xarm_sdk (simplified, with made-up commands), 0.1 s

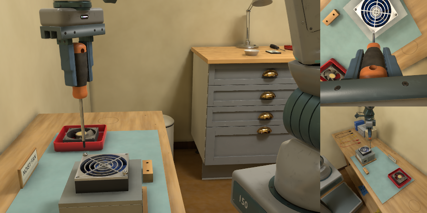R 490 -143 285, 0 0 -100, 71 71 0, 32. Camera 504 438 408, -27 -91 -30, -96 28 0
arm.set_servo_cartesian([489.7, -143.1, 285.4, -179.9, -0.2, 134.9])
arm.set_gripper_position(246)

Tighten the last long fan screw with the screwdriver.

arm.set_servo_cartesian([482.4, -132.9, 289.4, -179.9, -0.2, 151.0])
arm.set_gripper_position(173)
